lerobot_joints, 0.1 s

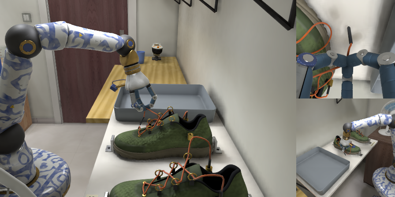R joints 9 16 53 94 -31 68 -13, 490 215 1171, 31 -8 -95, 43 90 6, 0, tips 0 -4 132, 6 5 131, -4 6 132. Torso joints 572. Base. Camera 642 -643 1567, -15 92 -37, 99 17 1
{"j1.pos": 9.1, "j2.pos": 16.4, "j3.pos": 52.7, "j4.pos": 93.5, "j5.pos": -31.0, "j6.pos": 68.0, "j7.pos": -13.1, "grip.pos": 0, "thumb_x.pos": 0.0, "thumb_y.pos": -3.9, "thumb_z.pos": 132.2, "index_x.pos": 6.1, "index_y.pos": 4.5, "index_z.pos": 131.2, "middle_x.pos": -4.4, "middle_y.pos": 6.0, "middle_z.pos": 131.9, "t1.pos": 572.4, "forward.pos": 0.0, "left.pos": 0.0, "turn_left.pos": 0.0}

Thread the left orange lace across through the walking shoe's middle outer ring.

{"j1.pos": 11.1, "j2.pos": 10.8, "j3.pos": 53.5, "j4.pos": 98.6, "j5.pos": -24.6, "j6.pos": 67.5, "j7.pos": -9.4, "grip.pos": 14, "thumb_x.pos": 0.0, "thumb_y.pos": 15.6, "thumb_z.pos": 114.3, "index_x.pos": -14.2, "index_y.pos": -8.5, "index_z.pos": 107.6, "middle_x.pos": 19.3, "middle_y.pos": -11.4, "middle_z.pos": 104.9, "t1.pos": 572.4, "forward.pos": -0.1, "left.pos": 0.1, "turn_left.pos": 0.0}
